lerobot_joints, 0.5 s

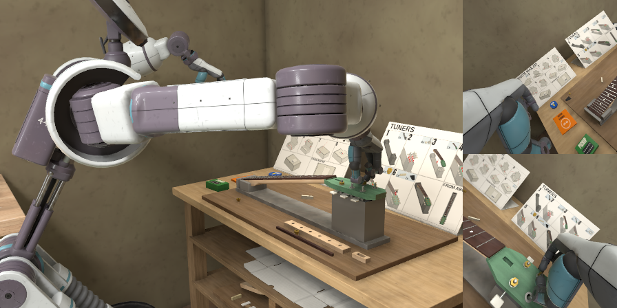R joints 128 55 -106 109 69 -52 41, 765 -199 170, -1 -3 -100, 93 37 -2, 4, tips 25 41 133, 27 76 136, 8 54 92. L joints 116 97 -68 121 85 -73 26, 561 518 352, 1 0 -100, -100 0 -1, 42, tips 22 -16 147, 21 -101 148, 9 -55 93. Torso joints 425. Base. Camera -19 -1274 566, 33 92 -23, 94 -35 -4
{"right_j1.pos": 128.1, "right_j2.pos": 54.7, "right_j3.pos": -106.4, "right_j4.pos": 108.6, "right_j5.pos": 68.8, "right_j6.pos": -51.5, "right_j7.pos": 41.1, "right_grip.pos": 3, "right_thumb_x.pos": 24.6, "right_thumb_y.pos": 40.9, "right_thumb_z.pos": 133.3, "right_index_x.pos": 26.9, "right_index_y.pos": 75.7, "right_index_z.pos": 135.8, "right_middle_x.pos": 8.1, "right_middle_y.pos": 54.0, "right_middle_z.pos": 92.2, "left_j1.pos": 115.7, "left_j2.pos": 97.0, "left_j3.pos": -67.7, "left_j4.pos": 121.2, "left_j5.pos": 84.8, "left_j6.pos": -72.7, "left_j7.pos": 26.0, "left_grip.pos": 35, "left_thumb_x.pos": 21.8, "left_thumb_y.pos": -15.6, "left_thumb_z.pos": 146.8, "left_index_x.pos": 21.5, "left_index_y.pos": -100.6, "left_index_z.pos": 148.4, "left_middle_x.pos": 8.9, "left_middle_y.pos": -54.6, "left_middle_z.pos": 92.8, "t1.pos": 425.0, "forward.pos": 0.0, "left.pos": 0.0, "turn_left.pos": 0.0}

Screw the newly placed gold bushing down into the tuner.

{"right_j1.pos": 121.6, "right_j2.pos": 54.4, "right_j3.pos": -99.3, "right_j4.pos": 97.7, "right_j5.pos": 103.3, "right_j6.pos": -48.3, "right_j7.pos": -20.3, "right_grip.pos": 0, "right_thumb_x.pos": 24.3, "right_thumb_y.pos": 45.5, "right_thumb_z.pos": 133.2, "right_index_x.pos": 26.9, "right_index_y.pos": 70.1, "right_index_z.pos": 135.8, "right_middle_x.pos": 8.1, "right_middle_y.pos": 54.0, "right_middle_z.pos": 92.8, "left_j1.pos": 115.4, "left_j2.pos": 97.0, "left_j3.pos": -68.1, "left_j4.pos": 121.3, "left_j5.pos": 84.6, "left_j6.pos": -72.4, "left_j7.pos": 26.1, "left_grip.pos": 35, "left_thumb_x.pos": 20.9, "left_thumb_y.pos": -16.4, "left_thumb_z.pos": 146.6, "left_index_x.pos": 21.4, "left_index_y.pos": -100.5, "left_index_z.pos": 148.4, "left_middle_x.pos": 8.9, "left_middle_y.pos": -54.6, "left_middle_z.pos": 92.3, "t1.pos": 427.9, "forward.pos": 0.0, "left.pos": 0.0, "turn_left.pos": 0.0}
